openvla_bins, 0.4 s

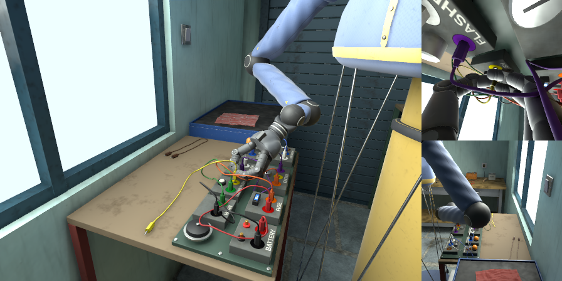R 84 107 808, -70 71 -5, 50 44 -75, 0, tips 0 -10 159, 15 0 157, -15 17 162. Base. Camera 453, 1 -93 -36

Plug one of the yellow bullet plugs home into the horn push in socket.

128 129 128 128 128 128 0 128 130 127 128 126 127 128 126 127 128 128 128
